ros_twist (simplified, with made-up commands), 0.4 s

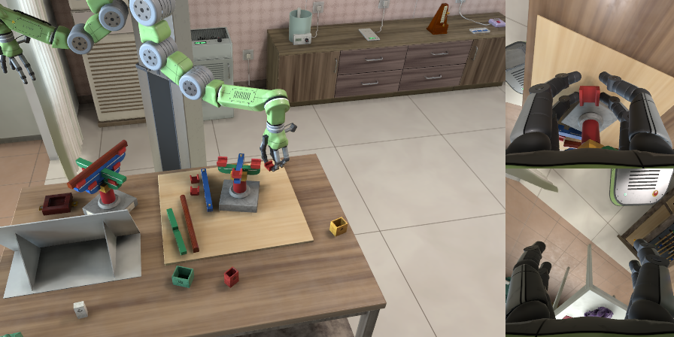R 299 -436 1016, 0 0 -100, 0 100 0, 126, tips 18 -74 147, 18 74 147, -18 74 147, -18 -74 147. L 6 651 889, 0 1 -100, 35 94 1, 25, tips 19 21 147, 18 -21 147, -18 -22 147, -18 22 147. Base. Camera 1084 1368 1937, -61 -46 -64, -60 80 0

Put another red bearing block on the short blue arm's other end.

right_twist: {linear: {x: 0.000, y: 0.000, z: 0.000}, angular: {x: 0.00, y: 0.00, z: 0.00}}
right_gripper: {position: 0.126}
right_thumb: {thumb_x: 0.000, thumb_y: 0.000, thumb_z: 0.000}
right_index: {index_x: 0.000, index_y: 0.000, index_z: 0.000}
right_middle: {middle_x: 0.000, middle_y: 0.000, middle_z: 0.000}
right_ring: {ring_x: 0.000, ring_y: 0.000, ring_z: 0.000}
left_twist: {linear: {x: 0.063, y: -0.067, z: 0.116}, angular: {x: 0.01, y: 0.02, z: 0.71}}
left_gripper: {position: 0.026}
left_thumb: {thumb_x: 0.000, thumb_y: 0.000, thumb_z: 0.000}
left_index: {index_x: 0.000, index_y: 0.000, index_z: 0.000}
left_middle: {middle_x: 0.000, middle_y: 0.000, middle_z: 0.000}
left_ring: {ring_x: 0.000, ring_y: -0.001, ring_z: -0.003}
cmd_vel: {linear: {x: 0.000, y: 0.000}, angular: {z: 0.000}}
